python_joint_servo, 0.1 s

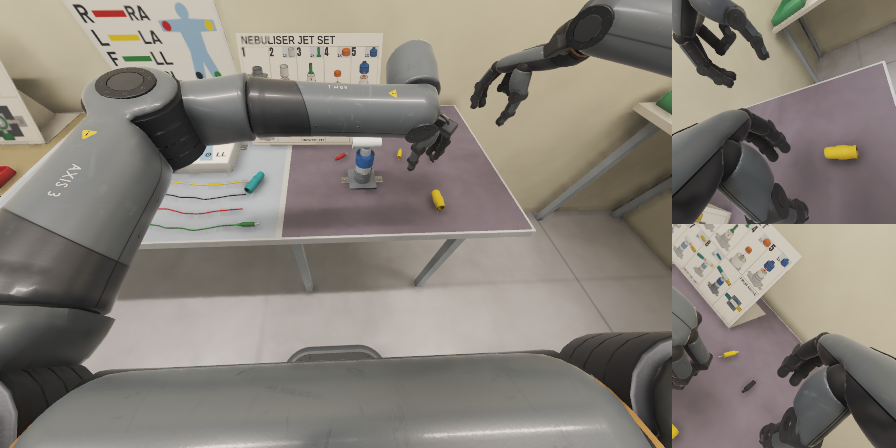R joints 97 99 -89 108 99 -53 16, 600 -365 216, 0 -1 -100, 97 25 0, 58, tips 17 10 123, 27 83 125, 6 84 125, -13 40 67. L joints 95 22 -79 89 74 -54 38, 540 -225 136, 1 1 -100, -57 82 0, 58, tips 17 -9 124, 27 -84 125, 6 -84 124, -13 -41 66. Torso joints 520. Base. Camera 122 -3 483, 57 -2 -82, -4 -100 0
right.servo_j([1.692, 1.734, -1.560, 1.893, 1.723, -0.928, 0.280])
right.gripper.move(0.058)
right.move_thumb(0.017, 0.010, 0.123)
right.move_index(0.027, 0.083, 0.125)
right.move_middle(0.006, 0.084, 0.125)
right.move_ring(-0.013, 0.040, 0.067)
left.servo_j([1.662, 0.385, -1.371, 1.558, 1.287, -0.947, 0.670])
left.gripper.move(0.058)
left.move_thumb(0.017, -0.009, 0.124)
left.move_index(0.027, -0.084, 0.125)
left.move_middle(0.006, -0.084, 0.124)
left.move_ring(-0.013, -0.041, 0.066)
torso.move(0.520)
base.move(0.000, 0.000, 0.000)

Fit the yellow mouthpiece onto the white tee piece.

right.gripper.move(0.057)
right.move_thumb(0.016, 0.009, 0.123)
left.servo_j([1.604, 0.255, -1.346, 1.417, 1.439, -0.866, 0.263])
left.move_ring(-0.013, -0.040, 0.066)
